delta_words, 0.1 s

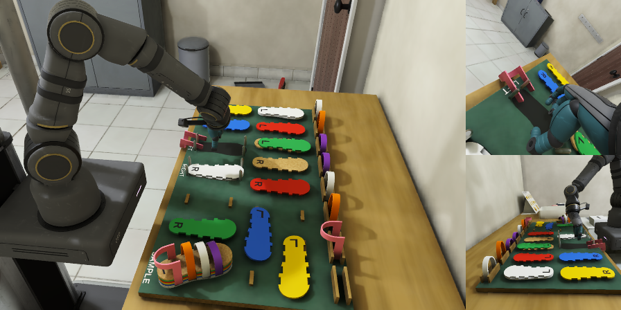R -41 604 838, 0 100 0, 10 0 100, 31, tips 12 9 91, 13 69 92, 5 37 62. Base. Camera 650, 1 61 79, 100 -1 0

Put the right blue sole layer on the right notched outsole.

R right 6 up 5 away 73 tipaway 0 open 1t500500500i500500500m500500500 B500500500
